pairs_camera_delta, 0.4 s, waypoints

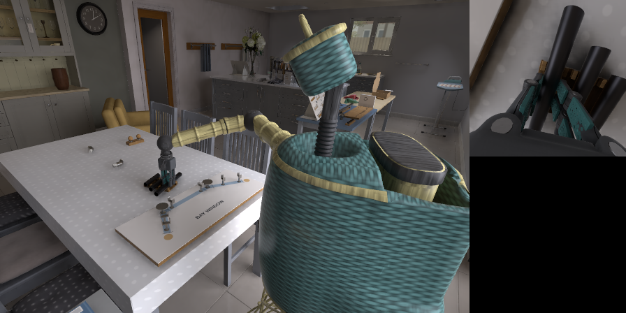R -368 141 1417, -3 91 40, -94 -16 29, 27. Base. Camera 1483, 2 -91 -40

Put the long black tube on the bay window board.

position x=+1 y=-12 z=-5 grip=-27 | base forward=+0 left=+0 turn_left=+0.0
